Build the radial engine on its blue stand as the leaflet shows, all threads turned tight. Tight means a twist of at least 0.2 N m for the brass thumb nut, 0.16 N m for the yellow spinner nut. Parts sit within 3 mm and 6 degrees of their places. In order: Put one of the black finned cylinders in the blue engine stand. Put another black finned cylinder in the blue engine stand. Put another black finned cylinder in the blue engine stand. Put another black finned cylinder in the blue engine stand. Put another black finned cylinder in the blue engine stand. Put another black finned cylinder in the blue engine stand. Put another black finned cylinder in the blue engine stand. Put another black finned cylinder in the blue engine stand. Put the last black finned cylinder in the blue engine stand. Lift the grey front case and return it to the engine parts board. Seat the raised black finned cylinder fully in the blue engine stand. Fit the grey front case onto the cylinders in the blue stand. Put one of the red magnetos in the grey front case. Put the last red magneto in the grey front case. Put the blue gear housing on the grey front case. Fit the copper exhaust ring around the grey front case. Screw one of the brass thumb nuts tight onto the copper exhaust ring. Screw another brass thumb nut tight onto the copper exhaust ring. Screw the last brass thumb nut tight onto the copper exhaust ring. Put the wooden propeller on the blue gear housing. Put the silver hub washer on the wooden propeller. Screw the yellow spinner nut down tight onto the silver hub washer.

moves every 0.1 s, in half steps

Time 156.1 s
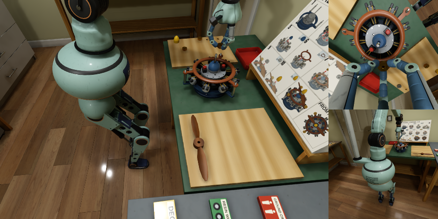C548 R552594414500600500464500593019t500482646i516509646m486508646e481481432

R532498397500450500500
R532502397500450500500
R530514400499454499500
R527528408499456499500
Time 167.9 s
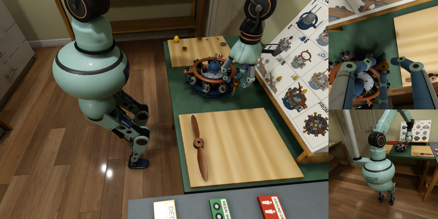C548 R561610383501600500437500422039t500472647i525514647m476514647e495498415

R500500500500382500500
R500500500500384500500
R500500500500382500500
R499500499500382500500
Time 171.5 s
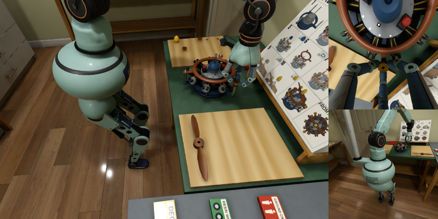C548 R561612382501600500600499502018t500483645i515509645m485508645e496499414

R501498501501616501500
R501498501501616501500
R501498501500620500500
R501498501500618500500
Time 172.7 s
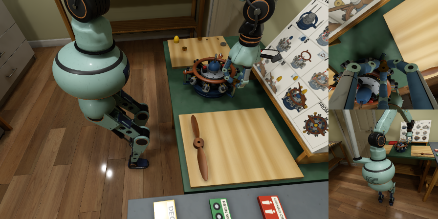C548 R561612383501600500412501452018t500483645i515509645m485509645e496499414

R500498500499618501500
R500498500500608500500t500523486i472482478m528484479
R500496500500566500500t500508497i489493495m511494495
R500494500500518500500t500499500i500501500m499500500
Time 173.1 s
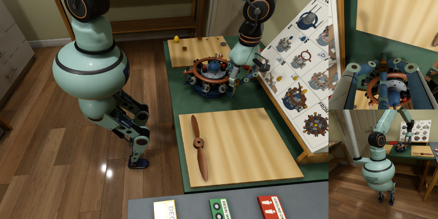C548 R561612383501600500402501520018t500483645i515509645m485509645e496499414

R500492500500456500500t500497500i502502500m497501500
R501494499500406500500t500496499i504502499m496502499
R501496499500386500500t500492500i507503500m493505500
R500500500501384499500t500493501i507503501m493505501
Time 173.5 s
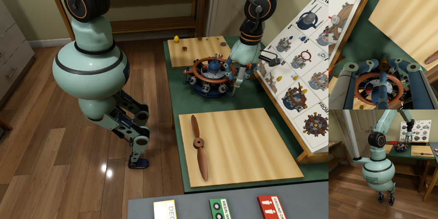C548 R561611382501600500405501468029t500477645i520512645m481511645e496498414

R500500500501382499500i504502501
R499500499500382500500m498501501
R500500500500382500500
R500500500500384500500
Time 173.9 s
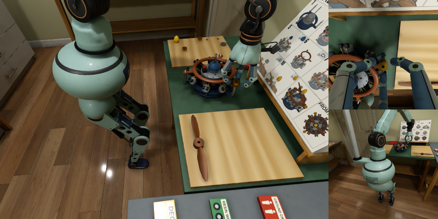C548 R561611382501600500465500406039t500473646i523514646m476514647e496498414

R500500500500382500500
R500500500501382499500
R500500500501382499500
R500500500500384500500
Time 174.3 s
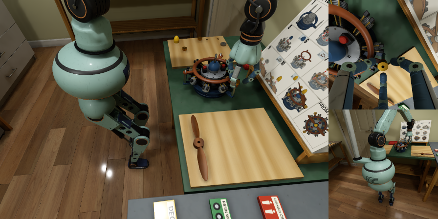C548 R561611382501600500551500414039t500473646i523514646m476514647e496498414

R500500500499382499500
R500500500500382500500
R500500500500382500500
R500500500500382500500
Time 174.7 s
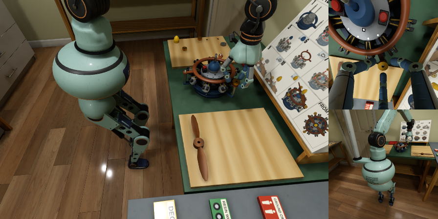C548 R561611382500600500599500486039t500473646i523514646m476514647e496498414

R499500501500384500500
R500500500500384500500
R500500500500382500500
R500500500500384500500
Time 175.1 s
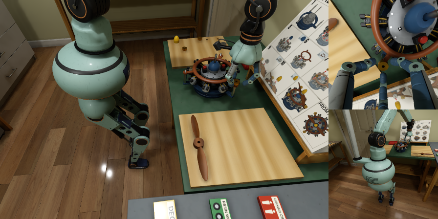C548 R561611382500600500574500567039t500473646i523514646m476514647e496498414

R500500500501384499500
R500500500501382499500
R500502500499382499500
R500502500499384499500t500505500i495497500m506497500
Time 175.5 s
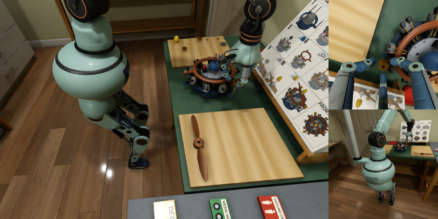C548 R561611382501600500495500600039t500473646i523514646m476514647e496498414

R500502500500382500500t500511500i490494500m511494500
R500502500500390500500t500511500i490494500m511494500
R500502500499432499500t500504499i495497498m506496498
Rt500513493i482489489m519489488
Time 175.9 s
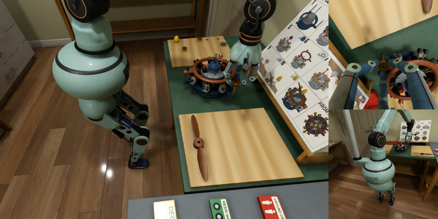C548 R561611382501600500430501571023t500481647i517510647m483509648e496498414

R500502500500496500500t500525484i469481475m532482474
Rt500531479i463478467m538479466
Rm537480468
Rt500529481i464478468
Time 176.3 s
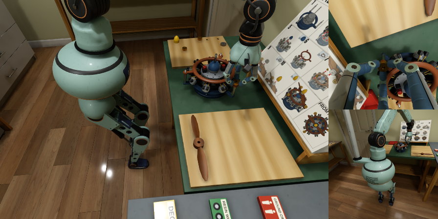C548 R561612382501600500428501570018t500483645i515510645m485508645e496499414

Ri465478469
R500496500
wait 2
R500496500500550500500
R500496500500598500500
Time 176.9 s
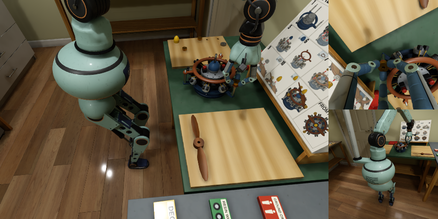C548 R561611382501600500448501585018t500483645i515509645m485508645e496499414

R500496500500616500500
R500496500500618500500
R500496500500620500500
R500496500500618500500
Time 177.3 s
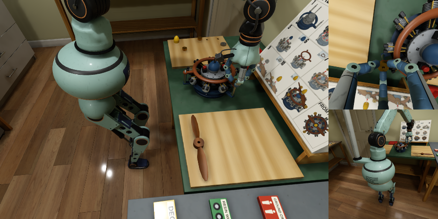C548 R561612382501600500533500594018t500483645i515509645m485508645e496498414

R500496500500616500500
R500498500500618500500
R500498500501618501500
R500496500501618501500
